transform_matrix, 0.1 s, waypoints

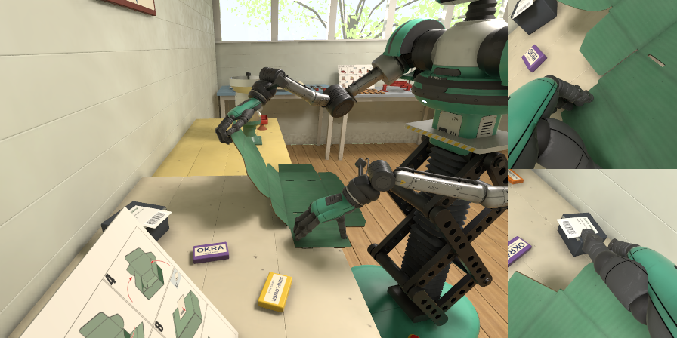R 655 -82 208, 6 21 -98, 99 13 9, 0, tips 64 96 79, 23 80 105, 5 84 111, -13 78 106, -32 69 91. L 488 124 16, 1 -11 -99, -93 35 -5, 96, tips 15 12 123, 21 -102 126, 4 -105 125, -12 -107 122, -28 -104 102. Base. Camera 797 695 470, -21 -90 -40, -97 23 -1
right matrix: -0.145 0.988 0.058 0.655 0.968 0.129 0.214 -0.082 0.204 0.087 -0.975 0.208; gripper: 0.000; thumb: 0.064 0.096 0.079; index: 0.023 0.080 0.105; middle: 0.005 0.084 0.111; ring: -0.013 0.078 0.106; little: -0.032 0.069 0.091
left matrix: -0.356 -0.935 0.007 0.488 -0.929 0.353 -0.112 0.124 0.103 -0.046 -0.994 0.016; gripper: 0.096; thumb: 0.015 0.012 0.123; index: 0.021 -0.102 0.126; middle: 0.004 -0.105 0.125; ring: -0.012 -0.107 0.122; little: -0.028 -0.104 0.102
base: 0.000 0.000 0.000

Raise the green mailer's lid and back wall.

right matrix: -0.145 0.988 0.052 0.658 0.968 0.131 0.213 -0.082 0.203 0.081 -0.976 0.206; thumb: 0.064 0.096 0.080; middle: 0.004 0.084 0.111; ring: -0.014 0.079 0.107
left matrix: -0.354 -0.934 -0.054 0.485 -0.928 0.358 -0.104 0.124 0.117 0.014 -0.993 -0.007; gripper: 0.087; thumb: 0.016 0.005 0.125; index: 0.022 -0.105 0.124; middle: 0.003 -0.111 0.127
